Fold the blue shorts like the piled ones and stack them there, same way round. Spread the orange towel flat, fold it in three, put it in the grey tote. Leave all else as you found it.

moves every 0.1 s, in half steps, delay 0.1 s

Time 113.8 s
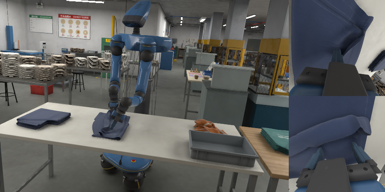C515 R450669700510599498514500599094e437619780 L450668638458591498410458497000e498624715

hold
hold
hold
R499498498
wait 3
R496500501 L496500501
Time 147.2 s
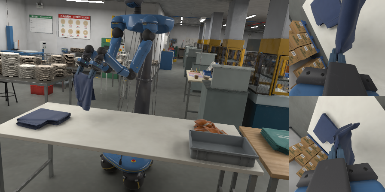C515 R367587719468590469564544563007e416580795 L400587685469590470565544563008e476580732

hold
hold
hold
hold
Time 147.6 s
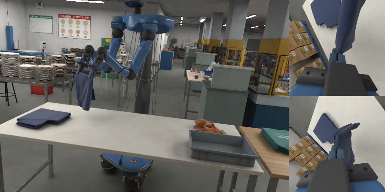C515 R367587719468590469564544563007e416580795 L400587685469590470565544563008e476580732

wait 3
B500498502
B499494505
B498490509
B497485512
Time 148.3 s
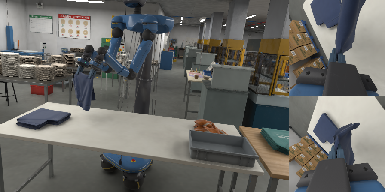C515 R367587718469590469564544563007e416580795 L400587685469590470564544563008e476580733

B497480516
B496476520
B496473524
B496469527
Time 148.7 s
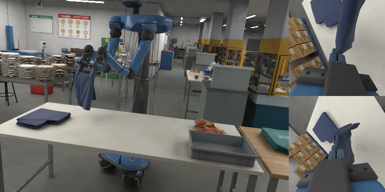C515 R366587720470590467560544567007e410580800 L401587689471590468560544567008e474580742

B495465530
B494462533
B494459536
B494456538
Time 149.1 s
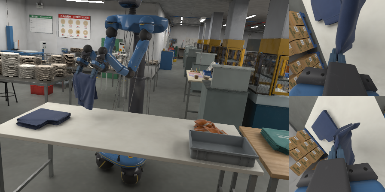C515 R365587721473590465554544572007e403580804 L403587693473590466555544572008e471580751

B494453540
B493450542
B493448544
B493447546
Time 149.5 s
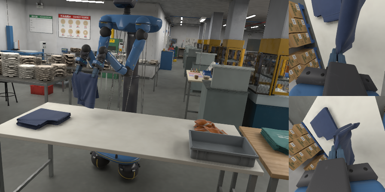C515 R363587724478590462544544579007e386580812 L404587701478590462544544578008e463580771

B493445548
B493443549
B493443549
B493443549
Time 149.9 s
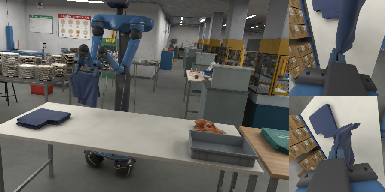C515 R360587726484590459533544583007e375580816 L404587709484590460534544583008e455580783

B493443549
B493442549
B493443549
B493445548
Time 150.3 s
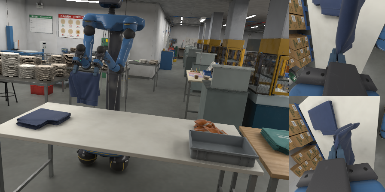C515 R357587728490590457520544588007e357580819 L403587718490590457521544588008e442580799

B493446547
B493447546
B493449544
B493451542
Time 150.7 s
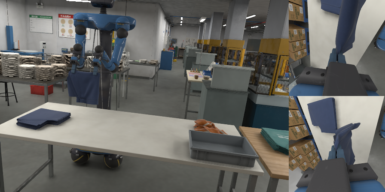C515 R354587730496590456507544589007e341580819 L401587726496590456508544590008e427580812

B493453540
B494456538
B494459535
B495463532
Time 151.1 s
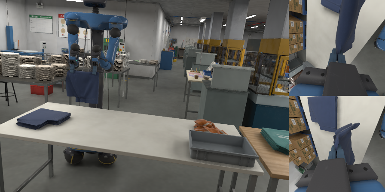C515 R350587730502590456496544590007e327580818 L398587733502590456496544590008e413580821

B495467529
B496470526
B496474522
B496478519
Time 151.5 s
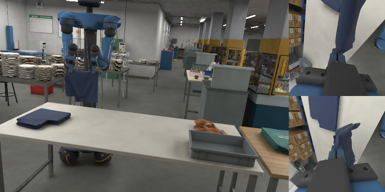C515 R348587730506590456487544589007e317580815 L395587737506590457488544589008e402580827

B497482516
B498486512
B498491508
B499496504
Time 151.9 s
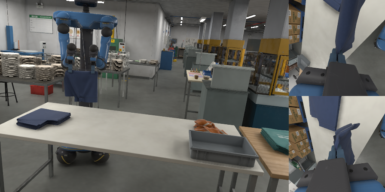C515 R347587731508590457483544588007e311580814 L393587740508590457484544588008e396580830

B500498502
B499496502
B496491505
B495486508
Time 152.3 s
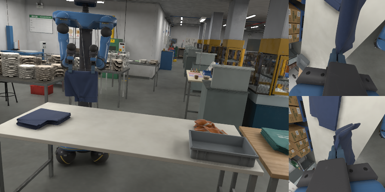C515 R347587731509590457482544588007e310580813 L394587740508590457483544588008e395580830

B493481511
B492476514
B490472516
B490469518
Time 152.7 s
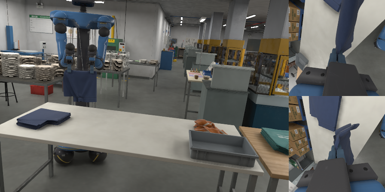C515 R344587732510590457479544587007e304580814 L390587743510590458480544588008e388580833

B488466521
B487462523
B486459525
B486456526
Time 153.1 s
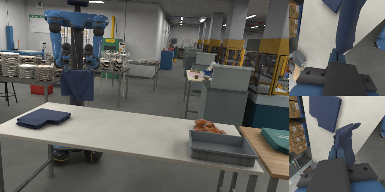C515 R337587734513590458474544586007e292580813 L382587748512590458474544586008e375580838

B485454527
B484452529
B483450530
B483449530
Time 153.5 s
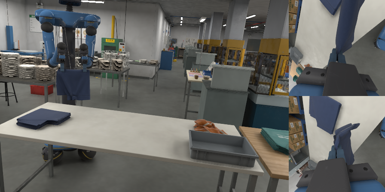C515 R326587737517590459466544583007e272580811 L369587755517590460466544583008e351580845

B483449531
B483449531
B483449531
B484449530
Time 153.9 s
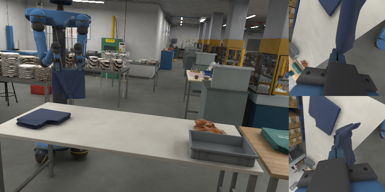C515 R316587739520590461459544580007e259580808 L358587760520590461459544580008e335580848

B484450530
B484452529
B484454528
B485456526
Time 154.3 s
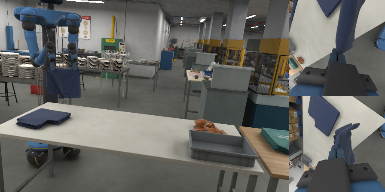C515 R306587739524590463452544576007e242580803 L345587765523590463452544576008e315580849

B486459524
B487462523
B489466521
B490469518
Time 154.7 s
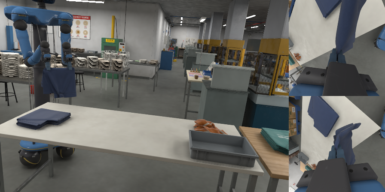C515 R297587739527590465446544572007e228580798 L334587768526590465446544572008e297580850

B491473516
B492477514
B493482511
B495486508
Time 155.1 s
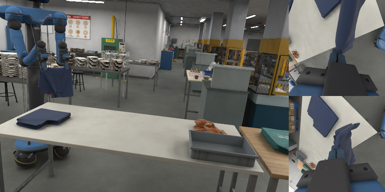C515 R291587738528590466442544569007e219580794 L327587769528590467443544569008e286580849

B497491506
B498495503
B500496502
B502491505
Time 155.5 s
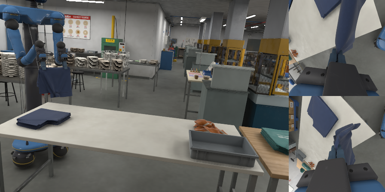C515 R289587738529590467441544568007e216580792 L324587769529590467441544568008e281580848

B504482510
B506472515
B509462520
B511455524
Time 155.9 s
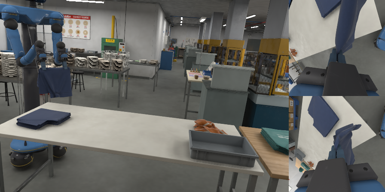C515 R289587735530590467438544565007e212580783 L323587767529590468439544566008e275580842

B513449528
B514444531
B515440534
B516437535
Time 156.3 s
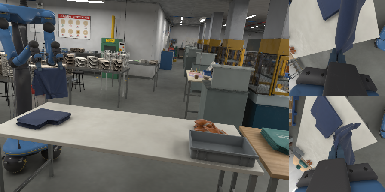C515 R285587722532590470434544561007e207580768 L317587757532590470434544561008e266580831

B516436536
B516435536
B516436535
B516439534
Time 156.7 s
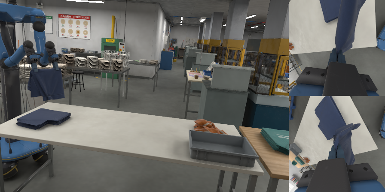C515 R284587707536590474427544553007e201580743 L312587745535590474428544554008e252580813

B515443532
B513447529
B511453526
B509461522
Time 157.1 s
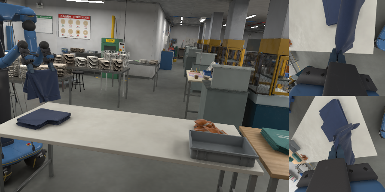C515 R284587690538590478422544545007e198580716 L308587731538590478422544545008e240580791

B508469518
B505477513
B503486508
B501494503
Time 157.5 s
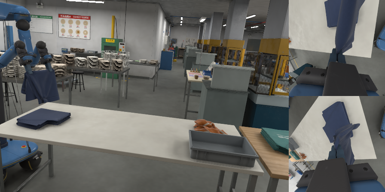C515 R285587684539590480420544541007e198580707 L306587725539590480420544542008e237580784

B503494503
B506486507
B511475512
B514464517
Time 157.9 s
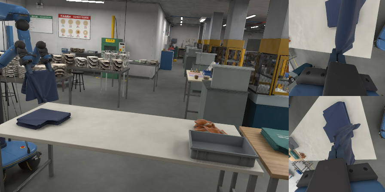C515 R287587683540590480419544539007e199580700 L307587725539590480419544540008e236580778

B518456520
B521449524
B524445526
B525442528
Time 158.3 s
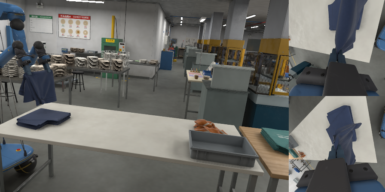C515 R290587667541590483417544534007e202580679 L308587710540590483417544535008e234580759

B526441529
B526442530
B525444529
B523447526
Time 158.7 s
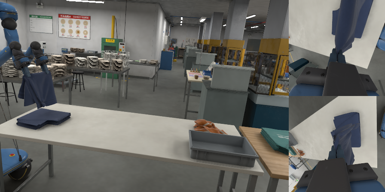C515 R297587652542590487414544527007e207580660 L311587697542590487414544528008e233580742

B521451523
B518457520
B514465517
B510475513
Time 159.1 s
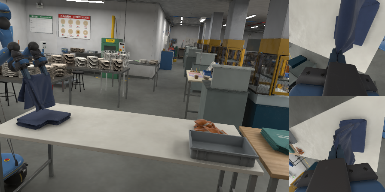C515 R304587637543590490413544521007e214580639 L315587683542590490413544522008e234580723

B506485508
B503494503
hold
hold
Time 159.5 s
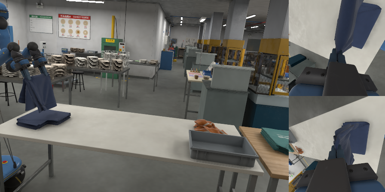C515 R307588632543590491412544518007e216580632 L317587678543590491412543519008e235580716

hold
hold
hold
B500500500
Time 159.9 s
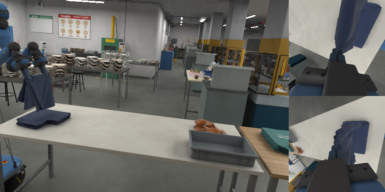C515 R307587634543590491412544518007e216580632 L317587680543590491412544519008e235580717

hold
hold
hold
hold
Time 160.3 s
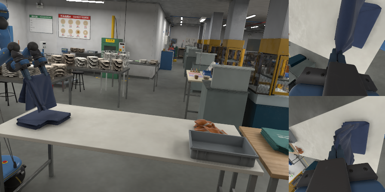C515 R307587633543590491412544518007e216580632 L317587679543590491412544519008e235580717

hold
hold
hold
hold
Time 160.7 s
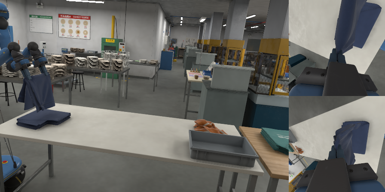C515 R307587633543590491412544518007e216580632 L317587680543590491412544519008e235580717

hold
hold
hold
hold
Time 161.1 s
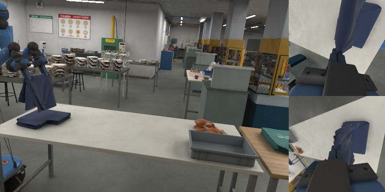C515 R307587633543590491412544518007e216580632 L317587680543590491412544519008e235580717

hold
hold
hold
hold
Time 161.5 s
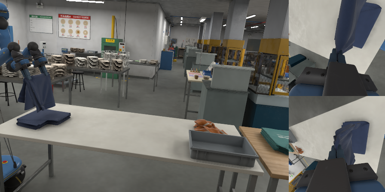C515 R307587633543590491412544518007e216580632 L317587679543590491412544519008e235580717

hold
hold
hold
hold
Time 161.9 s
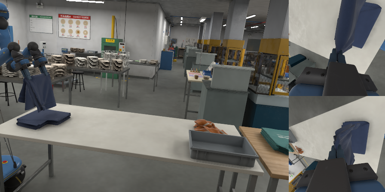C515 R307587633543590491412544518007e216580632 L317587680543590491412544519008e235580717

R502498500 L500498500
R504500501500500498500 L504498501
R509500502 L509500502499500496500
R513500501499500496500 L513500503
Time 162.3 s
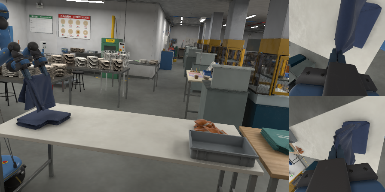C515 R308588633544589491412545518007e217580632 L317587680543590491412544519008e235580717

R519498502499498494500 L517500504499498494500
R523500503499498494500 L523498503498498492500
R527502502498500492500 L527502502498498492500
R533502503498500490500 L531502504498498490500
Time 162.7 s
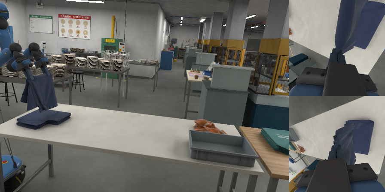C515 R313588634547588491414548517007e218580633 L322588680547588490414548518008e236580717

R537504502498498490500 L535504503498498490500
R541504501498498488500 L539504502498498488500
R543506499498498488500 L541506501497498486500
R542508497498498488500 L541508499497498486500
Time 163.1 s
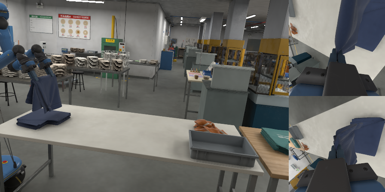C515 R320589634553584490417554516007e220579633 L329589681553584490417554517008e237580718

R540510496497500486500 L540508498497498486500
R540510496497500486500 L540508496497500486500
R538510496497500486500 L538510494498500488500
R538510494499500486500 L536512494498500488500
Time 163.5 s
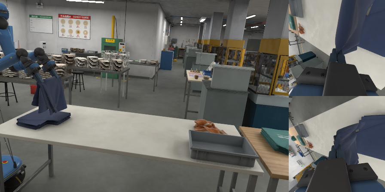C515 R330591634560579488422561515007e222578633 L339591680561579489423562515008e238579718

R531512493499500488500 L534512495498500488500
R527512494498500490500 L527512494498500488500
R523512493498500492500 L522510495498498490500
R517510494498500492500 L518508496498498492500
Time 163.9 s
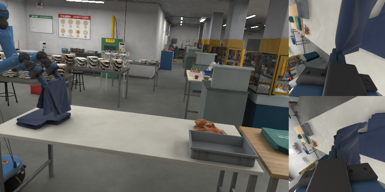C515 R337594632567573488428568514007e223577633 L346594679567573487428568514008e239579718

R513506495499500494500 L515506495499500494500
R509504496499500496500 L511504496499500496500
R507502496499500496500 L508502498499500496500
R504502499 L504500499
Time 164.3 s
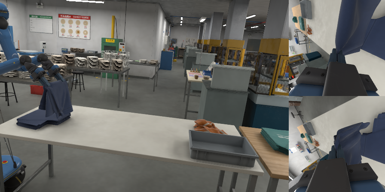C515 R341596631570571487431571513007e223577632 L350596678570571487431571513008e240578717

hold
hold
L498498500
hold
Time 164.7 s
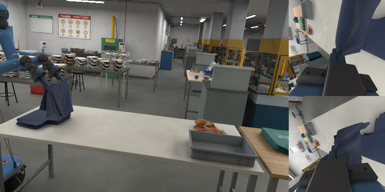C515 R342597631570570487431572513007e223577632 L351597677570570487431572513008e240578717

L498498500500500498500
hold
hold
hold
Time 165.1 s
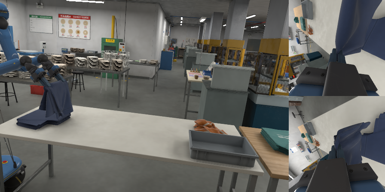C515 R342597631570570487431571513007e223577632 L351597677571569487432572513008e240578717

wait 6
R498500500500500498500 L498500500
R496502501 L496502501
R492506502 L492508502500500498500
R488510502500500498500 L489510504
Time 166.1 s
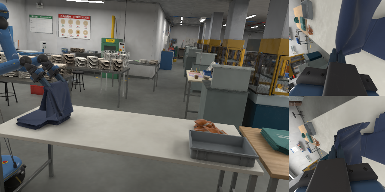C515 R341597631571570487432572513007e223577632 L350597677571570487432572513008e239579718

R484516503499500496500 L485516505499500496500
R482520504497500495500 L483518506
R480524504 L481524506499500496500
R478526505499500496500 L478526505497500495500
